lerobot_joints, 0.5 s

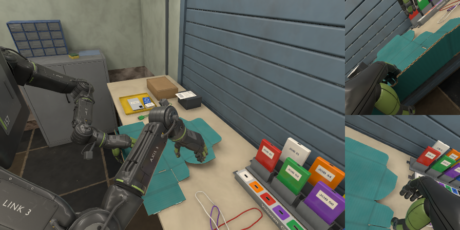R joints 49 31 -44 95 32 -84 56, 575 -166 120, -2 16 -99, 97 -22 -5, 52, tips 15 13 124, 21 81 125, 4 80 125, -12 81 122, -27 83 109. L joints 50 26 -101 116 -12 -84 95, 400 12 4, 33 -5 -94, -93 15 -33, 64, tips 15 -7 125, 21 -87 126, 4 -86 125, -12 -87 122, -27 -89 109. Torso joints 457. Base. Camera 319 -568 592, 36 76 -55, 91 -42 2
{"right_j1.pos": 49.0, "right_j2.pos": 30.6, "right_j3.pos": -44.3, "right_j4.pos": 94.7, "right_j5.pos": 31.7, "right_j6.pos": -84.2, "right_j7.pos": 56.0, "right_grip.pos": 55, "right_thumb_x.pos": 15.3, "right_thumb_y.pos": 12.9, "right_thumb_z.pos": 123.9, "right_index_x.pos": 21.1, "right_index_y.pos": 80.6, "right_index_z.pos": 125.3, "right_middle_x.pos": 4.5, "right_middle_y.pos": 80.1, "right_middle_z.pos": 125.1, "right_ring_x.pos": -12.3, "right_ring_y.pos": 81.2, "right_ring_z.pos": 121.7, "right_little_x.pos": -27.3, "right_little_y.pos": 82.5, "right_little_z.pos": 108.7, "left_j1.pos": 50.4, "left_j2.pos": 26.0, "left_j3.pos": -101.4, "left_j4.pos": 116.0, "left_j5.pos": -11.9, "left_j6.pos": -84.1, "left_j7.pos": 94.7, "left_grip.pos": 67, "left_thumb_x.pos": 15.2, "left_thumb_y.pos": -7.2, "left_thumb_z.pos": 124.5, "left_index_x.pos": 20.7, "left_index_y.pos": -87.1, "left_index_z.pos": 125.6, "left_middle_x.pos": 3.9, "left_middle_y.pos": -86.2, "left_middle_z.pos": 125.5, "left_ring_x.pos": -12.4, "left_ring_y.pos": -86.8, "left_ring_z.pos": 121.6, "left_little_x.pos": -27.5, "left_little_y.pos": -89.1, "left_little_z.pos": 109.2, "t1.pos": 457.5, "forward.pos": 0.0, "left.pos": 0.0, "turn_left.pos": 0.0}

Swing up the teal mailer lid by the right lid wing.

{"right_j1.pos": 52.1, "right_j2.pos": 21.2, "right_j3.pos": -36.7, "right_j4.pos": 75.2, "right_j5.pos": 26.2, "right_j6.pos": -88.8, "right_j7.pos": 80.4, "right_grip.pos": 54, "right_thumb_x.pos": 15.4, "right_thumb_y.pos": 13.0, "right_thumb_z.pos": 123.9, "right_index_x.pos": 21.0, "right_index_y.pos": 81.1, "right_index_z.pos": 125.3, "right_middle_x.pos": 4.5, "right_middle_y.pos": 80.2, "right_middle_z.pos": 125.1, "right_ring_x.pos": -12.4, "right_ring_y.pos": 81.5, "right_ring_z.pos": 121.7, "right_little_x.pos": -27.3, "right_little_y.pos": 82.6, "right_little_z.pos": 108.7, "left_j1.pos": 50.3, "left_j2.pos": 26.0, "left_j3.pos": -101.4, "left_j4.pos": 114.0, "left_j5.pos": -9.0, "left_j6.pos": -81.4, "left_j7.pos": 94.4, "left_grip.pos": 68, "left_thumb_x.pos": 15.1, "left_thumb_y.pos": -7.9, "left_thumb_z.pos": 124.5, "left_index_x.pos": 20.6, "left_index_y.pos": -86.5, "left_index_z.pos": 125.4, "left_middle_x.pos": 5.8, "left_middle_y.pos": -88.2, "left_middle_z.pos": 129.0, "left_ring_x.pos": -12.4, "left_ring_y.pos": -86.2, "left_ring_z.pos": 121.6, "left_little_x.pos": -27.3, "left_little_y.pos": -88.2, "left_little_z.pos": 109.3, "t1.pos": 457.9, "forward.pos": 0.0, "left.pos": -0.1, "turn_left.pos": 0.0}
